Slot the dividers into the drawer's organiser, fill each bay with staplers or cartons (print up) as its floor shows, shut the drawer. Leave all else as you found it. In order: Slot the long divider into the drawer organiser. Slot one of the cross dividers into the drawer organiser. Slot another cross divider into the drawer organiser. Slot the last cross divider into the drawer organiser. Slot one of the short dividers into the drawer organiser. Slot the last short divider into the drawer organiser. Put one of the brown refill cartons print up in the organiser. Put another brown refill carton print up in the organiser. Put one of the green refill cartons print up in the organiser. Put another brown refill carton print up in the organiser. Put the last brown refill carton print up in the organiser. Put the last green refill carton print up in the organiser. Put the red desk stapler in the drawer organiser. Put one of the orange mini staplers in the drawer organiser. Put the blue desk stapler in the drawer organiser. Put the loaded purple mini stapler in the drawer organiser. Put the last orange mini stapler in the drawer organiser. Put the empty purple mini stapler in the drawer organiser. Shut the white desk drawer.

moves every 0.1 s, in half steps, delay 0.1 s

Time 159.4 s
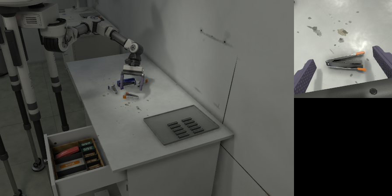C530 R475684592487582444402498520104e414615679

R497518495484500503500
R498532490469500505500
R498540490470498507500
R498542492478498506500
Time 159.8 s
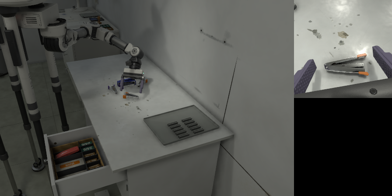C530 R475688591485572433402499520104e411624679

R500538496488500503500
R500532500496500500481
R500518500
R500506500
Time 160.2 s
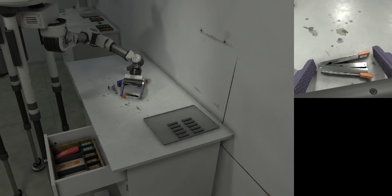C530 R475696590484567427402498520104e410634678

hold
hold
hold
hold
R500500500500500500504
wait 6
R500478500
R497456493503500501500
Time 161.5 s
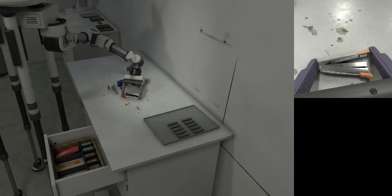C530 R475696590484567427402499520092e410635678

R486448465511496499500
R473454431521490497500
R462474408531484495500
R455494397537482494500
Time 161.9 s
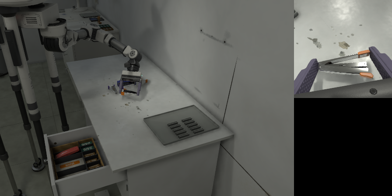C530 R472687582487573433401498516092e412624679

R448502396538482496500
R444504398536482497500
R437504401535482499500e622410378
R430504405534482502500
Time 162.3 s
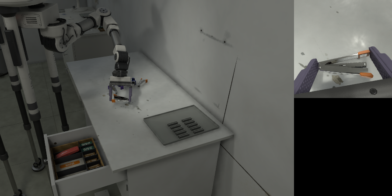C530 R461687560497589455400498503092e435598664

R425504409532482503500
R421504411532482503500
R420504412532482503500
R420502412532482503500
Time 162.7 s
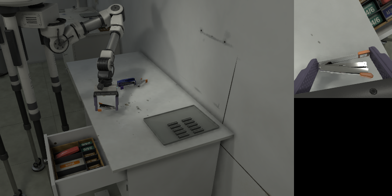C530 R445688540500598478401498490092e458590632

R417502411533484505500
R418502408534484506500
R420502407533484509500
R421504406533484509500
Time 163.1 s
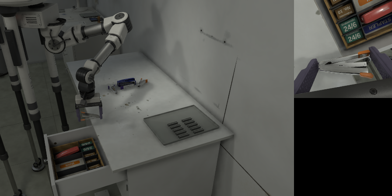C530 R428688521498600503403499477092e467592591

R424514407535482510500
R428528412536482512500
R442560428526486508500
R460590448513492505500
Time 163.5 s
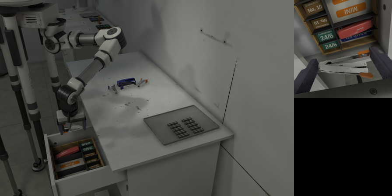C530 R412691501488595529407499464092e461602557

R478602471
R492596488
R501576497
R503554501
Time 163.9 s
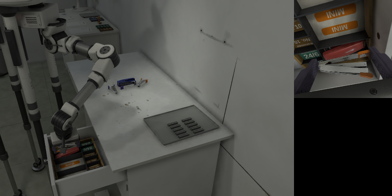C530 R406711493485593534408500460092e454618544

R500530500
hold
hold
hold
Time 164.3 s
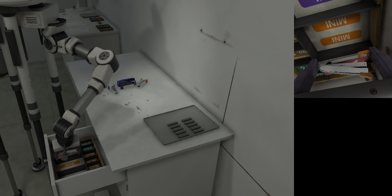C530 R406719493485593534408499460092e453622543

hold
R502516499502500499500
R502534499
R500542500
R500542500
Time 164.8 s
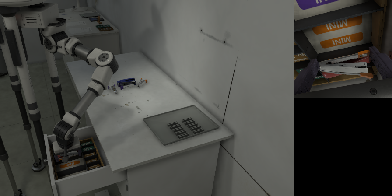C530 R406722493485593534408500460092e453624542

R500540500
R500534500500500500510
R500522500500500500504
hold
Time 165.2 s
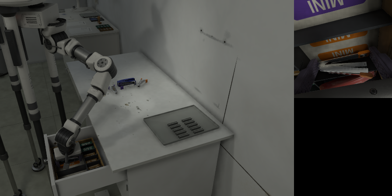C530 R406731493485593535408500460092e451630541

hold
hold
hold
hold
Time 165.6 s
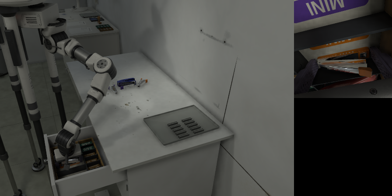C530 R406732493485593534408500460096e450630541

hold
R500480500
R500454500
R502428499
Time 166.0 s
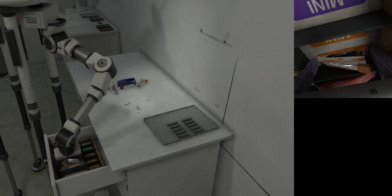C530 R406729493485593534408500460096e451629541

R500408500
R500390500
R501382502
R510382517
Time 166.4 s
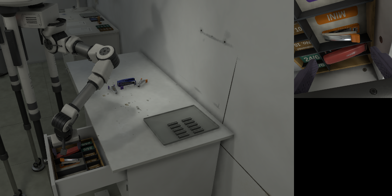C530 R406708493485593534408500460096e454617544

R519390537501504502491
R535414566496522502500
R549442587493542499485
R559470603491548500500
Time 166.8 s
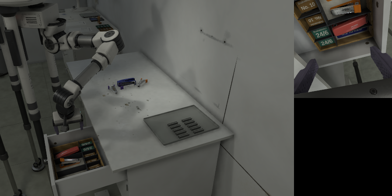C530 R412687504489594533404499471090e460602555

R560488607491546500492
R561496608493542499500
R565496607493542499496
R567496603492540502500
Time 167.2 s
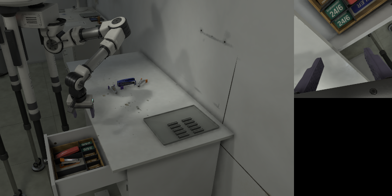C530 R425684527501596528400499504070e466593578

R569496602492538502497
R571496602495538503500e487500654
R570496600495538503497e475512661
R572496599493536503500e455500655
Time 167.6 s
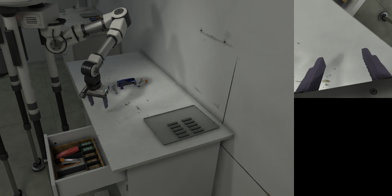C530 R440683549506598521406499533064e465589609

R572496599495534503500e439484640
R567496601495534504500e427496637
R560496607495532504495e414520643
R550496613495532503500e399514630
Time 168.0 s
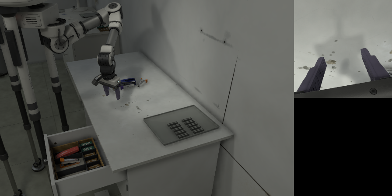C530 R454682571508599514417499556059e453589642

R538496617495532503500e386494612
R529494619495538504500e380486593
R522496620497544508500e380492579
R517496622495548509500e381492562
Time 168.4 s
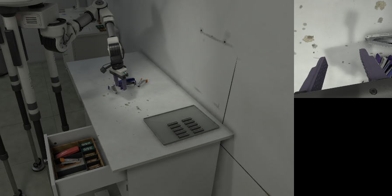C530 R462681596508599508435499576059e429589667

R510496623495548509500e386494548
R503494622495546509500e397498534
R499496617497542508500e409504527
R497498598499534507500
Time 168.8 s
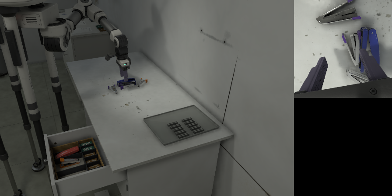C530 R464680622503600502464500593059e404588678

R497498574498526505500
R497498541499516503500
hold
hold
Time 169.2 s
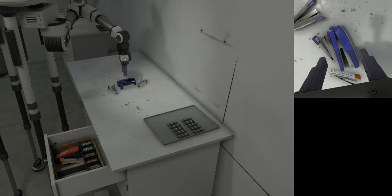C530 R463680636500600500480500598059e392589681

hold
R500520500
R500540500501498502500
R500546500
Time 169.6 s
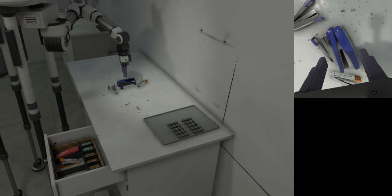C530 R463683636500600500480500598059e392590681

R500542500
R498536501
R498528501
R500514500
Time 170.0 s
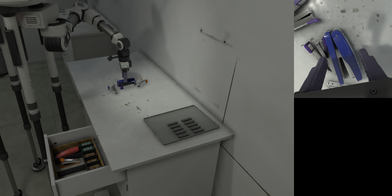C530 R463691636499600500479499598059e395595682

hold
R500500500
R500500500500500500472
R500502500
hold
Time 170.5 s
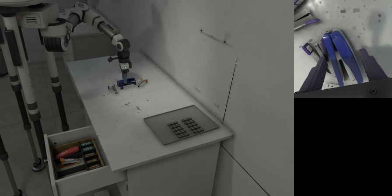C530 R463693636499600500479499598059e396596682

hold
hold
hold
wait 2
R500478500
